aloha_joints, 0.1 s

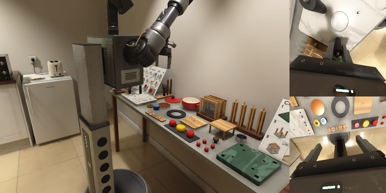R joints 140 7 -118 124 -45 31 -153, 382 -61 382, 0 0 -100, 0 -100 0, 110. L joints 92 62 -122 102 -61 -5 -125, 440 468 88, 0 0 -100, -96 -29 0, 24. Torso joints 813. Base. Camera -449 -950 587, 57 75 -33, 80 -61 0
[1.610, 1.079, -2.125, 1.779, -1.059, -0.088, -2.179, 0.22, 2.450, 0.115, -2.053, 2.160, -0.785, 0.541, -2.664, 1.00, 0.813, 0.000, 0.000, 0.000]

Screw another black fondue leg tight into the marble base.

[1.652, 1.071, -2.197, 1.790, -1.014, -0.087, -2.647, 0.00, 2.448, 0.114, -2.054, 2.161, -0.784, 0.538, -2.663, 1.00, 0.814, 0.000, 0.000, 0.000]
